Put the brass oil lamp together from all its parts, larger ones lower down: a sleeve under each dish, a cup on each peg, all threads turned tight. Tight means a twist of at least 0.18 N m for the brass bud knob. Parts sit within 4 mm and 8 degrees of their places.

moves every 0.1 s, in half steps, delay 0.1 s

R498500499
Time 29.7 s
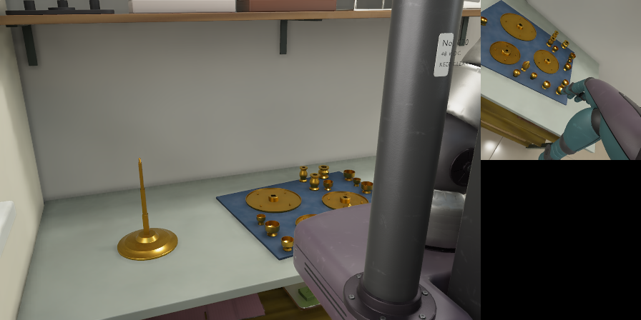C520 R614587466500600500472500596096t515488623i521606624m504606625r487607622l472604602e607472382

B505498501
B516491505
R499500502 B531484510
B541478513
B544477513
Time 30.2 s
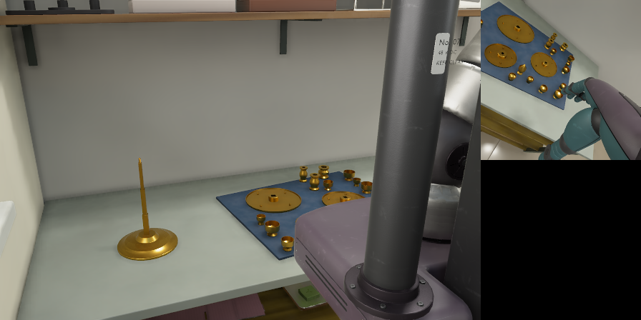C520 R614586474500600500470500595096t515488623i521606624m504606625r487607622l472604602e608472389

B538480512
B526487508
hold
hold
hold
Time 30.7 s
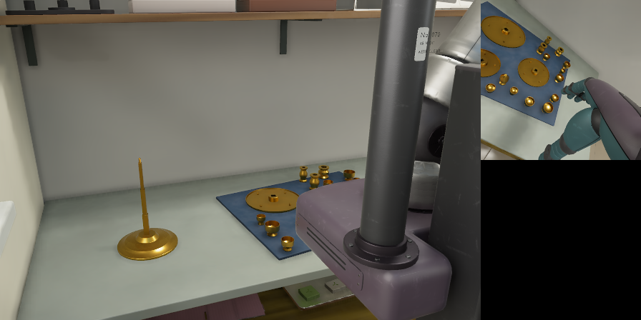C520 R614587494500600499467500594096t515488623i521606624m504606625r487607622l472604602e610471408

hold
hold
hold
hold
hold
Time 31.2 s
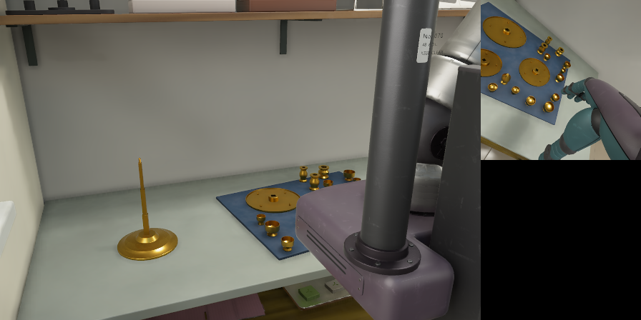C520 R613587492500600500467500595096t515488623i521606624m504606625r487607622l472604602e610472408

hold
Rm500497500
Ri498500500m500480498r500487501l500497502
Ri496500500m501453483r500460494l502476507
Ri495500500m502444459r502439468l506444494
Rm502459454r503448451l507438465
Ri498500500m502483466r502474452l505460454
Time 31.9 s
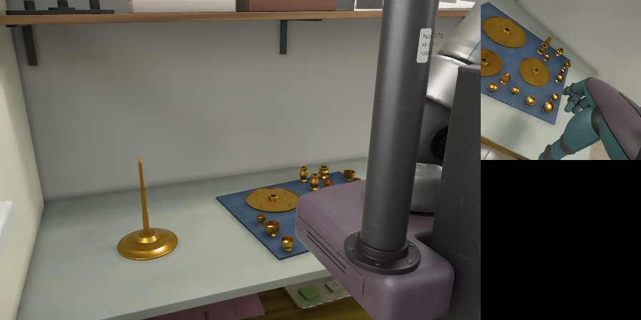C520 R613587492500600500467500595080t515488623i518606624m505560609r487566615l474578609e611472408

Rr501495473l502489463
Rr500500490l500501487
Rm500500499l501500497
R497500503502500501500r500500499l501500498
R485498515505504504500l500501497
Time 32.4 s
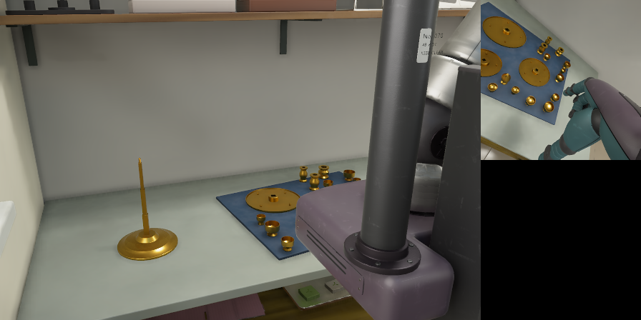C520 R613587492500600500467500595072t515488623i516605624m507543575r490540567l479538562e611472408

R465496535509508508500
R443494556516514513500l500501499e526518509
R421490572520522520500e537526514
R403488578519530526500e547536516
R390488572515536531500e556544518
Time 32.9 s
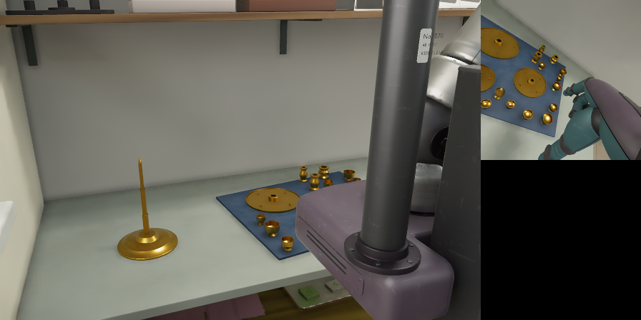C520 R606586499494600507473492596072t515488623i516605624m506543575r490540566l479539559e614474409

R383490558505538533500e561552520
R382494536496538533500e561556520
R386498512486534533500e559558519
R394498493480528531500e554556517
R406500481478522525500e546550515
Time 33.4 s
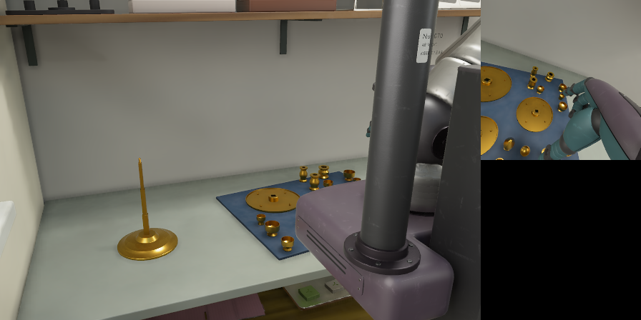C520 R584584510476596514500486599072t515488623i516605624m506543575r490540566l479539560e624483413

R422500473478514521500e533540514
R443502475483508514500e521528511
R466500483e512516507
hold
hold
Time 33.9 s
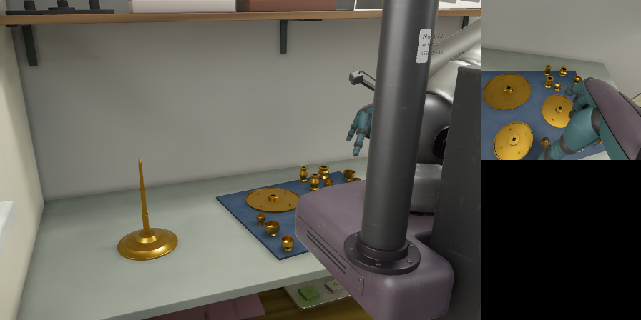C520 R570584507465593505511499599072t515488623i516605624m506543575r490540566l479539560e631490415

hold
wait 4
R500498496
hold
hold
hold
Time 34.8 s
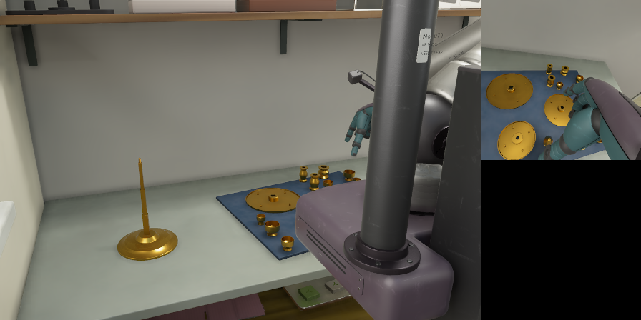C520 R569584506464593504511500599072t515488623i516605624m506543575r490540566l479539560e631490415

hold
R499500513499508502500t500509501i499491501
R500504530500516504500t500512501i499489501
R501518564501526507500t500513501i500487501e519546561
R501534592502536510500t500512500i500487500e530578587
R500548616504542511500t500513500i500487500e529602609
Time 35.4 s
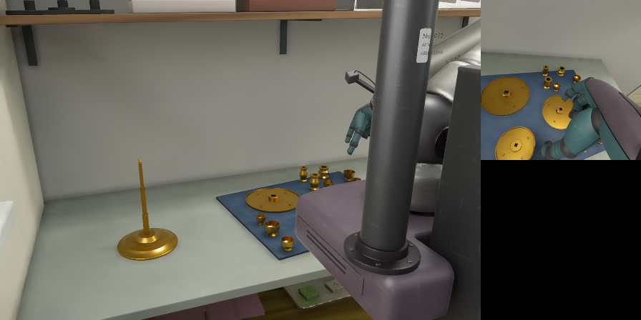C520 R569586511463592507519500598053t515500624i515593625m506543575r490540566l479539560e632492419

R500556626504548511500t500502500i500498500e518612619
R500558631506548511500t500514500i501488500m500500498r500500499l500500499e505614620
R499560633506550511500t500504500i500496500m499500500r501500500l501500500e492610619
R499560633509550510500t500503500r500500501l501500500e478608615
R497560632509550510500t500505499i500494499m500500501r499500500e465604611
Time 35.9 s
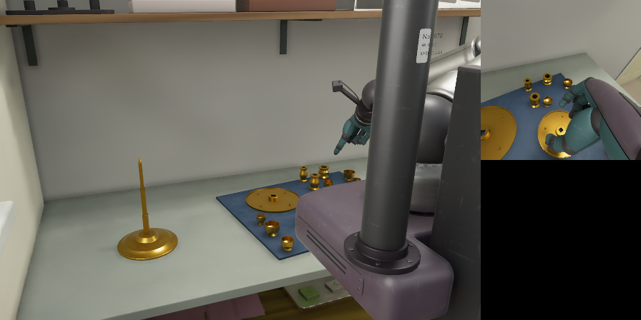C520 R569596536460589521548501588032t515514625i515578625m506543574r490540566l479539559e635512440

R498560630509550510500t500501500i500501500r499500500e455600605
R498558630509550508500e439598605
R498560630509550508500t500498500e432590597
R498560630510550507500e417590597
R497560632512550507500t500499500e406586590
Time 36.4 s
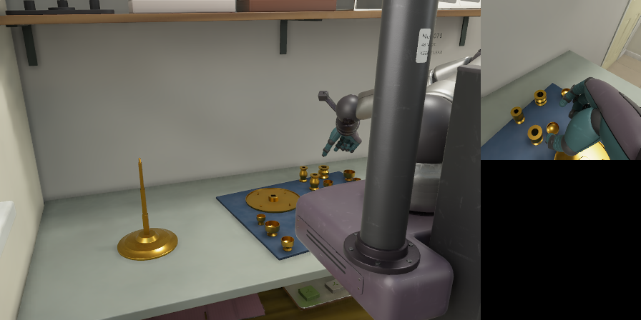C520 R569606560463585537571501570032t515515624i515579625m506543574r490540566l479539559e626531460

R496558629512550507500
R497560623513548506500
R497562608511544505500
R497560582510532502500
R499554552506522501500
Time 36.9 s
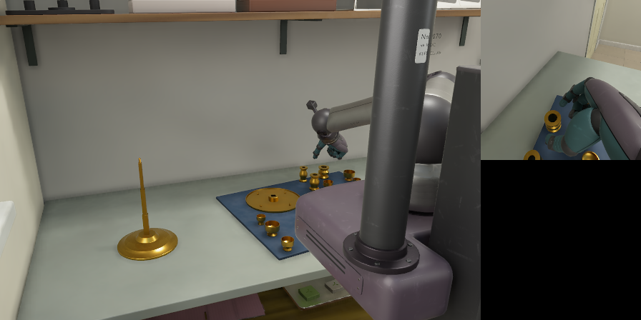C520 R569619587474580554590501543033t515514624i515580625m506543574r490540566l479539559e607546477

R501538527
hold
hold
hold
hold
